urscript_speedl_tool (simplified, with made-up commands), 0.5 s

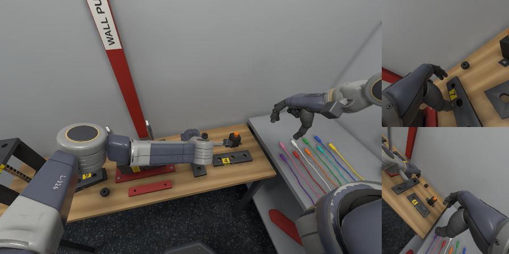R 288 364 332, -1 100 0, -46 0 89, 63, tips 16 7 125, 24 86 126, 6 86 126, -10 40 66, -22 39 59. L 12 589 422, -6 98 19, 21 20 -96, 69, tips 15 -5 125, 24 -89 126, 7 -88 126, -10 -40 66, -22 -39 60. Base. Head -12 48. Camera 1416, 0 74 67, 100 0 0

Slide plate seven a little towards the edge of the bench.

right: speedl(in_tool([0.000, 0.000, 0.000, 0.00, 0.00, 0.00]), a=5)
right: rq_move(87)
right: set_thumb([0.000, 0.000, 0.000])
right: set_index([0.000, 0.000, 0.000])
right: set_middle([0.000, 0.000, 0.000])
right: set_ring([0.000, 0.000, 0.000])
right: set_little([0.000, 0.000, 0.000])
left: speedl(in_tool([0.002, -0.015, 0.015, 0.00, 0.02, -0.01]), a=5)
left: rq_move(73)
left: set_thumb([0.000, 0.000, 0.000])
left: set_index([0.000, 0.000, 0.000])
left: set_middle([0.000, 0.000, 0.000])
left: set_ring([0.000, 0.000, 0.000])
left: set_little([0.000, 0.000, 0.000])
set_base([0.000, 0.000, 0.000])
set_head([0.00, 0.00])
